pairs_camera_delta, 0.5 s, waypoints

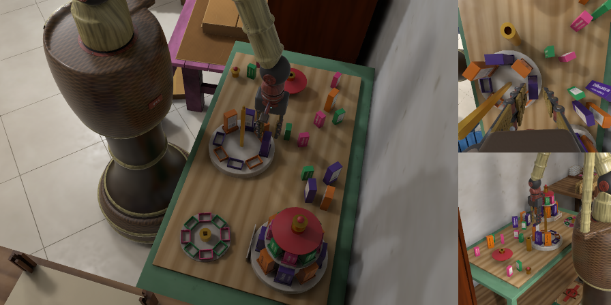R 127 -69 1322, 2 54 84, 96 23 -17, 38. Base. Camera 1986, 0 -54 -84

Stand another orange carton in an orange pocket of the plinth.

position x=+98 y=-78 z=+29 rotation rx=+0.3 ry=+3.6 rz=+6.6 | base forward=+0 left=+0 turn_left=+0.0
